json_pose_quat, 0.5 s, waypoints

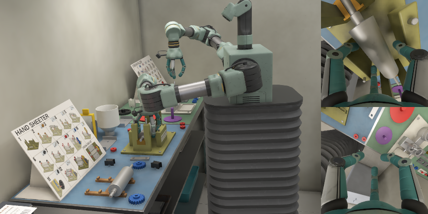R 344 -357 271, 0 0 -100, -17 -99 0, 41, tips 0 -36 147, 22 12 146, -21 13 146. L 464 -38 69, 1 -1 -100, 98 -17 1, 85, tips 0 55 147, 40 -26 148, -41 -26 148. Base. Camera 245 1603 669, 9 -96 -28, -99 -8 -7
{"right": {"position": [0.344, -0.357, 0.271], "rotation": [0.000, -0.997, 0.083, 0.000], "gripper": 0.041, "thumb": [0.000, -0.036, 0.147], "index": [0.022, 0.012, 0.146], "middle": [-0.021, 0.013, 0.146]}, "left": {"position": [0.464, -0.038, 0.069], "rotation": [0.005, 0.766, 0.643, 0.000], "gripper": 0.085, "thumb": [0.000, 0.055, 0.147], "index": [0.040, -0.026, 0.148], "middle": [-0.041, -0.026, 0.148]}, "base": [0.000, 0.000, 0.000]}

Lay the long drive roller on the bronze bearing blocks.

{"right": {"position": [0.350, -0.355, 0.266], "rotation": [0.000, -0.996, 0.085, 0.001], "thumb": [0.000, -0.035, 0.147], "middle": [-0.021, 0.012, 0.146]}, "left": {"position": [0.467, -0.037, 0.075], "rotation": [0.004, 0.766, 0.643, 0.000], "gripper": 0.087, "thumb": [0.000, 0.059, 0.148], "index": [0.040, -0.025, 0.148]}}
